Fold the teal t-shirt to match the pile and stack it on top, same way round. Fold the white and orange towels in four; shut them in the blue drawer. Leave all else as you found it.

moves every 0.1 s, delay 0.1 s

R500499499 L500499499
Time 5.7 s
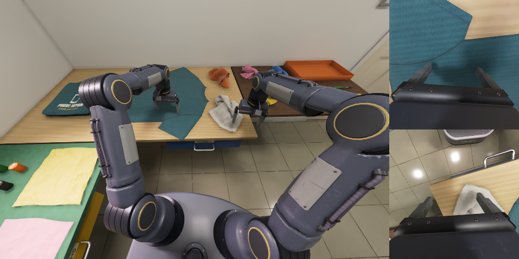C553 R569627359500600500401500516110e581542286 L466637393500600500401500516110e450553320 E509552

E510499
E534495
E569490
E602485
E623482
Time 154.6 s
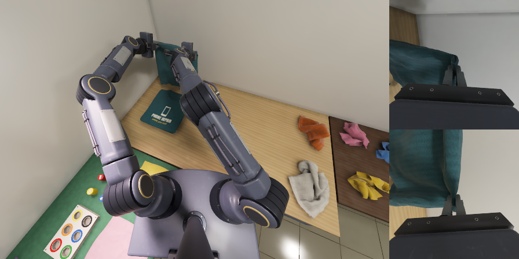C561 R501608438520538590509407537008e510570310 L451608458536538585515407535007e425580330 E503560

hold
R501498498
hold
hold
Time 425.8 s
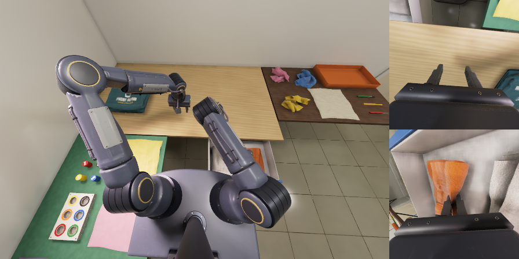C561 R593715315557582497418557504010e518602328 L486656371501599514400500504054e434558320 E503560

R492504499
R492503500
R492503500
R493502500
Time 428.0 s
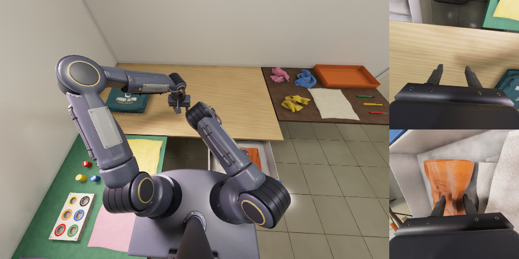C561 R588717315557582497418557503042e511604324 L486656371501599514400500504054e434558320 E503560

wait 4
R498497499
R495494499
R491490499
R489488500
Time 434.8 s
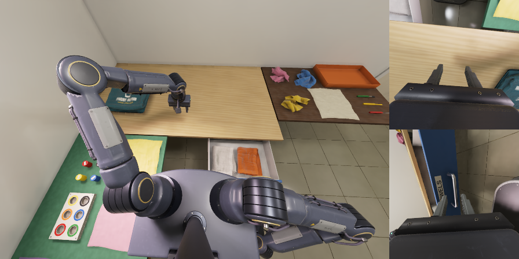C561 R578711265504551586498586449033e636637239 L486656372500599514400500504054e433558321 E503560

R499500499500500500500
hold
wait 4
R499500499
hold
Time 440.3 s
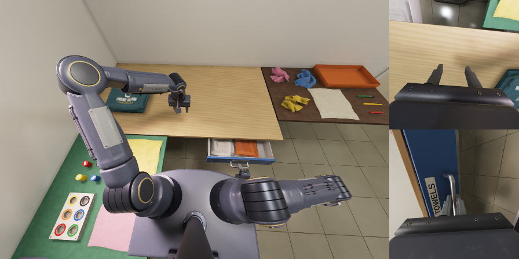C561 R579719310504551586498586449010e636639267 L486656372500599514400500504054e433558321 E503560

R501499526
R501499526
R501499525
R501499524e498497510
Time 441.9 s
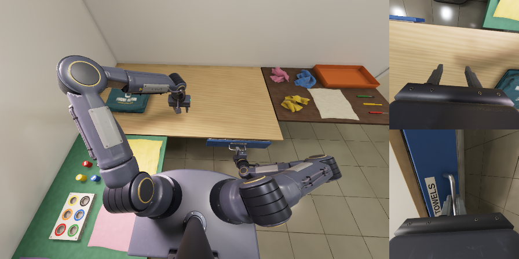C561 R580719339504551586498586449010e633634284 L486656371500599514400500504054e433558321 E503560

R501499511
R501499511
R501499509
R501499508
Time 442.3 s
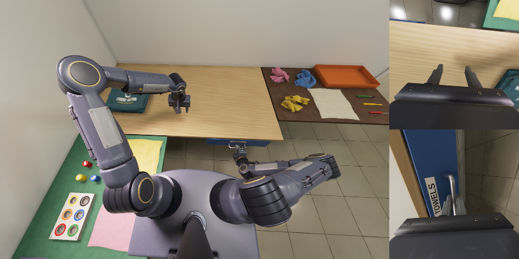C561 R580719342504551586498586449010e633634285 L486656371500599514400500504054e433558321 E503560

R501499508
R501499507
hold
R500499504
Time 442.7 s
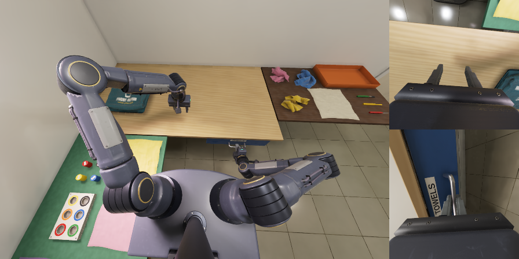C561 R580719343504551586498586449010e633633286 L486656371500599514400500504054e433558321 E503560

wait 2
R500499504
R501499505
R501499506
R501499506
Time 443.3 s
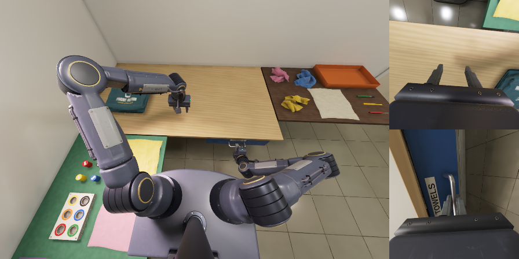C561 R580719344504551586498586449010e632633287 L486656371500599514400500504054e433558321 E503560

hold
R500499506
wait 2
R500499503
R500499500501500500522
hold
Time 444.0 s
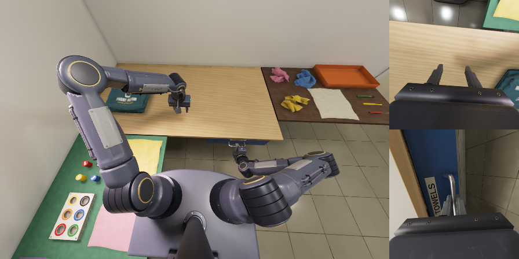C561 R580719344504551586498586449010e632633287 L486656372500599514400500504054e433558321 E503560

hold
R500499500
hold
hold
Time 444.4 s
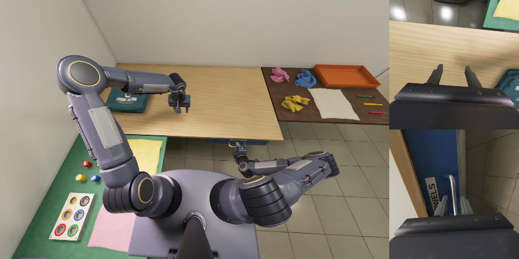C561 R580719344504551586498586449032e632633287 L486656371500599514400500504054e433558320 E503560

hold
hold
R499495492 L499499493500500500507
R499491484 L498499488499500500511
R499489481e505497488 L497499485
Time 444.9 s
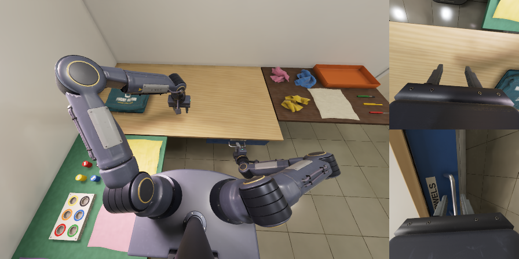C561 R580718342504551586498586449032e633633286 L486656370500599514400500504054e433558320 E503560

R499490481 L497500484499500500516
R499490482 L497500484
R499489482 L497499485499500500506
R500489483 L497499485
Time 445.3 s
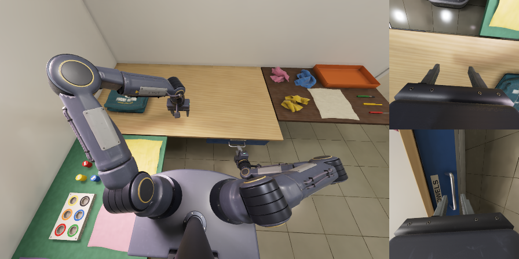C561 R580714335504551586498586449032e635631282 L485656364500599513400500504075e432556317 E503560

R500489483500500500514 L498500485499500500505
R500489483499501500500 L498500485499500500500
R500489485498500500526e505490491 L497499485499500500505
R501489485496500500500 L497500485499500500500
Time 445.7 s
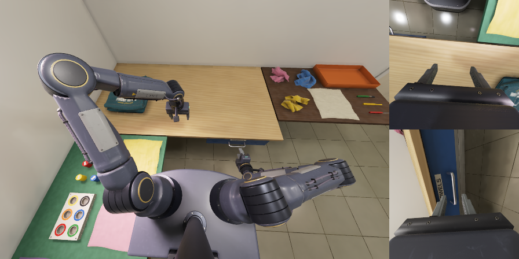C561 R580709328504552586498586448044e637628278 L484656358500599511400500504085e431554315 E503560

R502488484496500500518 L497500484499500500505
R503488485496500500500 L498499485498500500500
R504489485496500501512 L498499485499500500505
R504489485496500501500 L498500485499500500500
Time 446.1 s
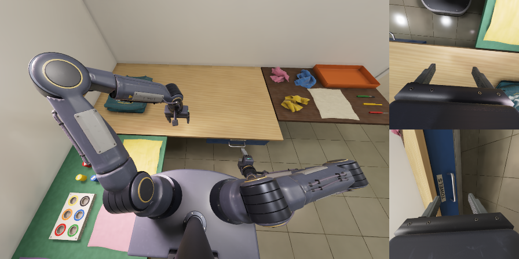C561 R582705322504556582498583444076e638622276 L484656352500600509400500504095e430552313 E503560

R505488485496500500512 L497499484499500500505
R506487485496500500500 L497499485
R506487485496500500511 L497499485499500500505
R506488486496500500500 L498500485
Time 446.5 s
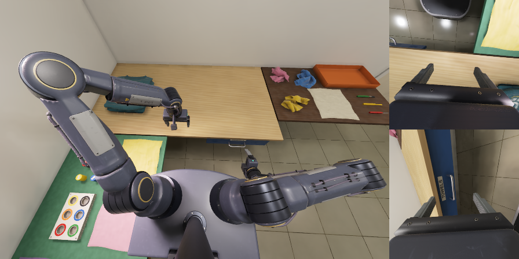C561 R584700316504561579497579439100e640613273 L483656346500600508400500504105e429550310 E503560

R506488488497500500500 L498500486499500500500
R504492492498500500500 L498500490
hold
hold
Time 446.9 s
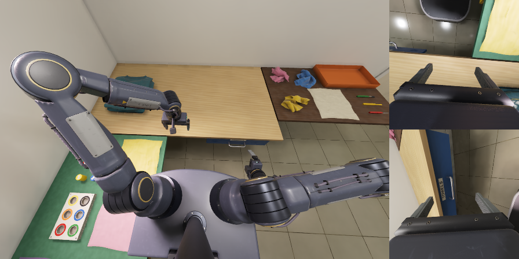C561 R586696312504565576497576435105e640604271 L482656342500600507400500504105e429549308 E503560

hold
hold
hold
hold
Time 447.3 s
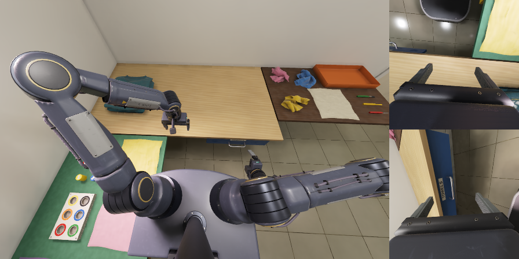C561 R586696312504565576497576436105e640604271 L482656342500600507400500504105e429548308 E503560

hold
hold
hold
hold
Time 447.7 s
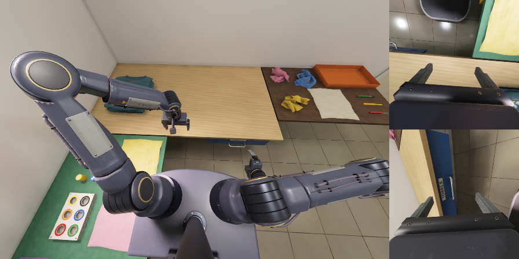C561 R586696312504565576497576436105e640604271 L482656342500600507400500504105e429548308 E503560

done
